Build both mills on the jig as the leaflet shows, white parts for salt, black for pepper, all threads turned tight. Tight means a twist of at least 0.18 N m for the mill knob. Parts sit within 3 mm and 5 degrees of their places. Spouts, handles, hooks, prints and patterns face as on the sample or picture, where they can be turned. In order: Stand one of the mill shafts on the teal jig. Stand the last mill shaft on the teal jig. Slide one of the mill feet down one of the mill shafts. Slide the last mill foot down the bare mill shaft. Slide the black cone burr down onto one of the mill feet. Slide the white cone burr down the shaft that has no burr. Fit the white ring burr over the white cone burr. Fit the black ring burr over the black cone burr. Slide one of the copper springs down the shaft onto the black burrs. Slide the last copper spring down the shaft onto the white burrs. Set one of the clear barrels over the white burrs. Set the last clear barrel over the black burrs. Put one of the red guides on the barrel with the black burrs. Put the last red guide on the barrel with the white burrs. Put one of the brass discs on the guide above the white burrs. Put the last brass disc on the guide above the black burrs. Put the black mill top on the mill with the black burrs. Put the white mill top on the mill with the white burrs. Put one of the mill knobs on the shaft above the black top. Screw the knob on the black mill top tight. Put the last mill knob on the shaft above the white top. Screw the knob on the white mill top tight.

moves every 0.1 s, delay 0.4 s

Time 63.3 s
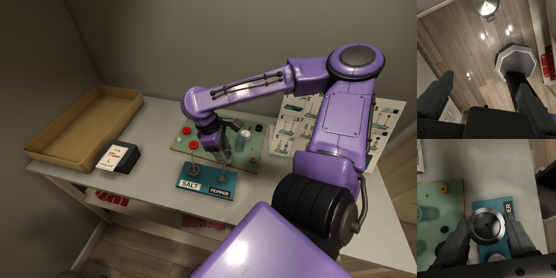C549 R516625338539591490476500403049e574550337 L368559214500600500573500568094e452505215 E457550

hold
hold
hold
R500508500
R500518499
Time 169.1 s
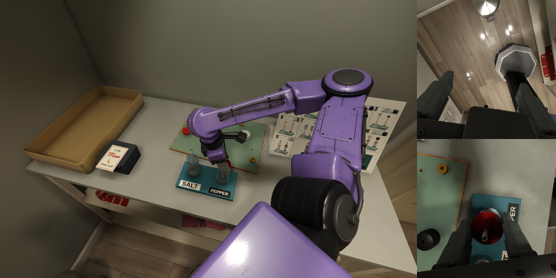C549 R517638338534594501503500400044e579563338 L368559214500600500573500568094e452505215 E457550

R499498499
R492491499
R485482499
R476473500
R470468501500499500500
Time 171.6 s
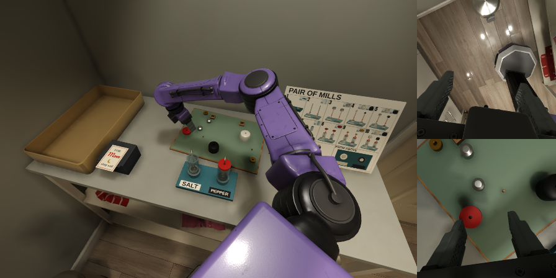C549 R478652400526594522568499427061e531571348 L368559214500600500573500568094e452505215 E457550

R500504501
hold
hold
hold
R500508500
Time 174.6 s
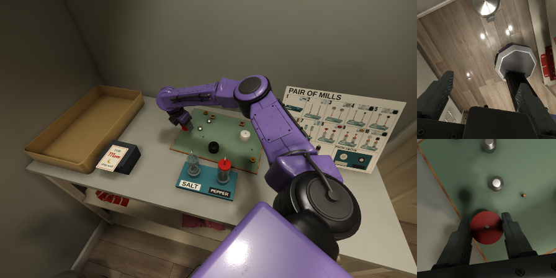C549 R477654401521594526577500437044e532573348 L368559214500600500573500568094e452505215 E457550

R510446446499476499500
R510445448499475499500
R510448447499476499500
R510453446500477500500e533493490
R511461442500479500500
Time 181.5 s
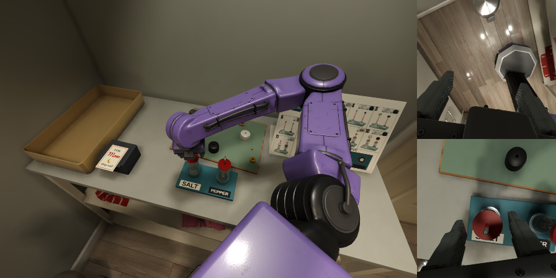C549 R487632346499594534600500503061e567563343 L368559214500600500573500568094e452505215 E457550

R548502513494505500500
R558516515492506500500
R562528516491507500500
R562538515490508500500
R560546514490508500500
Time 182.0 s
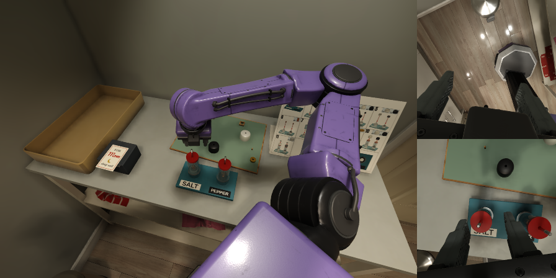C549 R493619348500595531600500501041e575561340 L368559214500600500573500568094e452505215 E457550

R558551513490508500500e536537455
R557552513490508500500
R558551514490508500500
R561547515490508501500
R563543515491507501500
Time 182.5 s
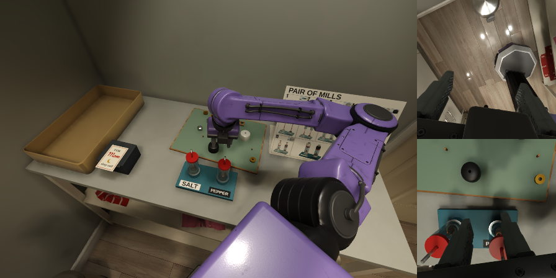C549 R515630353501598519600501491041e595578326 L368559214500600500573500568094e452505215 E457550

R559540514492507501500
R552538512493506501500
R538534509
R524530506497503501500e501510490
R513522503e500508494
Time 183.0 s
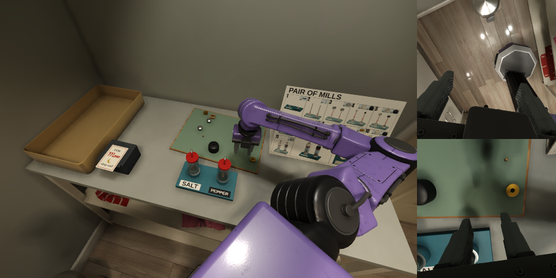C549 R538648359501600506598500481041e605589309 L368559214500600500573500568094e452505215 E457550

R505513502
R502506501
hold
hold
hold
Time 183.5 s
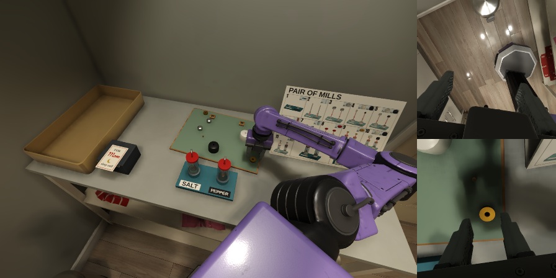C549 R550661362500600500597500476041e608594301 L368559214500600500573500568094e452505215 E457550

R500507500
R500514500
R500519500
R500519500
R500513500
R500508500
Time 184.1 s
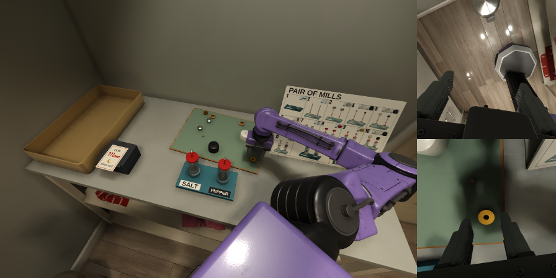C549 R550662362500600500597500476041e608594302 L368559214500600500573500568094e452505215 E457550

R500503500500500500500
R500501500500500499477
hold
hold
R500500500500500500500
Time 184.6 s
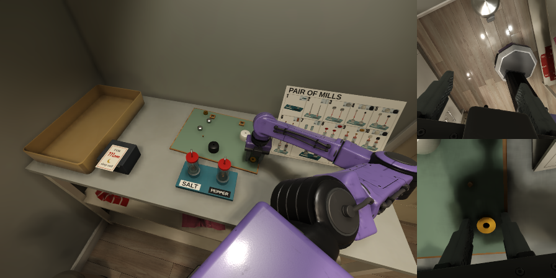C549 R550668362500600500597500476041e607594303 L368559214500600500573500568094e452505215 E457550

hold
R500500500500500500490
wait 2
R500489500
R499479500
R496468499500498500500e502498497
R490464497500496500500
R479463494500494500500
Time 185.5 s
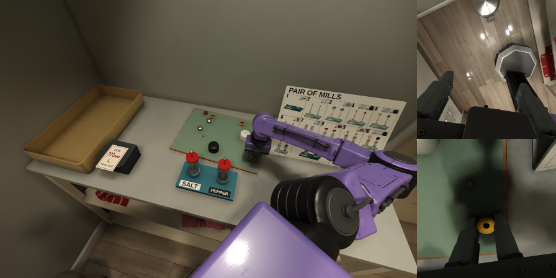C549 R550668362500600500597500476025e607594303 L368559214500600500573500568094e452505215 E457550

R467463490500492500500
R454463487499490500500
R445463485499488500500
R441460484499486500500
R441456484500485500500
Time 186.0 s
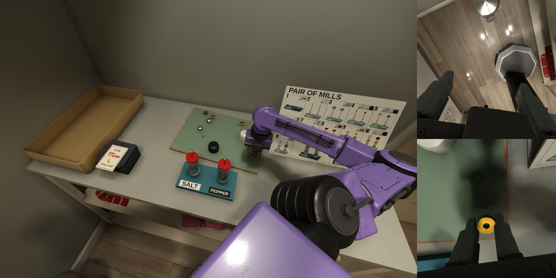C549 R547656361500600501598500480025e607592304 L368559214500600500573500568094e452505215 E457550

R445451484500485501500
R448447485500485501500
R448446485500485501500
R447448485500485500500
R444454484500486500500
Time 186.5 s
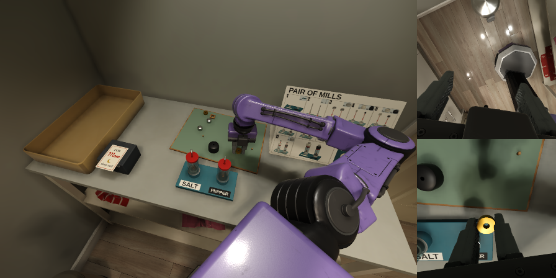C549 R526641356501600500600499496025e600583319 L368559214500600500573500568094e452505215 E457550

R441462483499487500500
R441471483499488500500
R444482484499490500500
R455496487500492501500
R468509491500495501500
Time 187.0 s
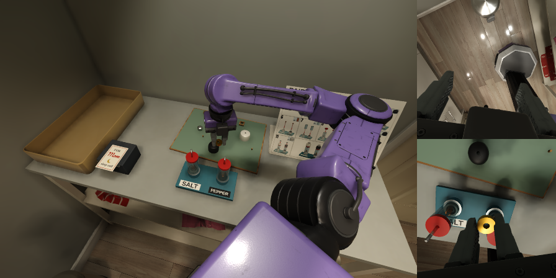C549 R508623351500600501599500514025e589573331 L368559214500600500573500568094e452505215 E457550

R482519495500497501500
R492523498
R497519500
hold
hold
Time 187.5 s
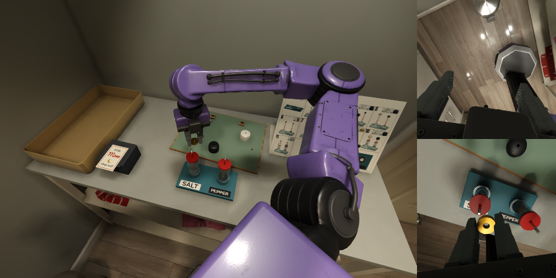C549 R488617345501600500596499527025e571560341 L368559214500600500573500568094e452505215 E457550

hold
hold
hold
R501500500
hold
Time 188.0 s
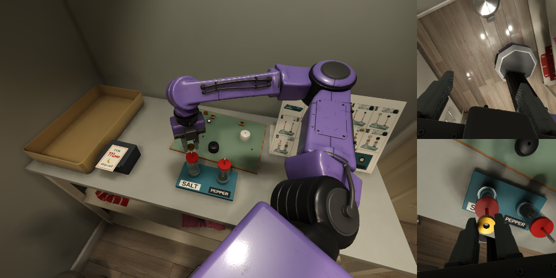C549 R486623345500600500596500528025e570561342 L368559214500600500573500568094e452505215 E457550

R502501499
R501502499
R501504499
R501505500
R500507500
R500507500
R500507500
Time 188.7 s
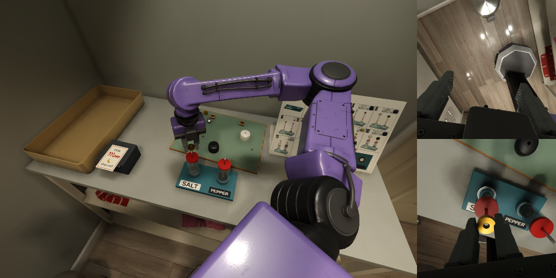C549 R487623345500600500596500528025e570561342 L368559214500600500573500568094e452505215 E457550

R500507500
R500507500
R500508500
R500508500
R500508500
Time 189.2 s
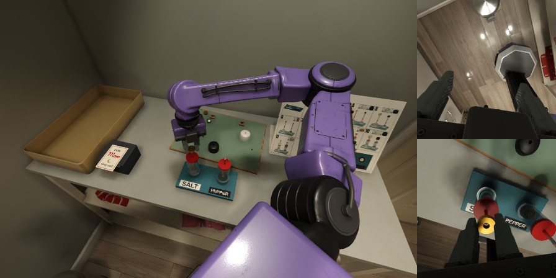C549 R487626345500600500596500528025e570562342 L368559214500600500573500568094e452505215 E457550

R500507500
R500507500
R500507499
R500507499
R500507500
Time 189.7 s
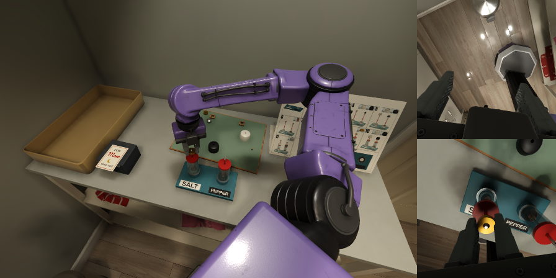C549 R487629345500600500596500528025e570563342 L368559214500600500573500568094e452505215 E457550

R500507500
R500508500
R500508500
R500508500
R500507500
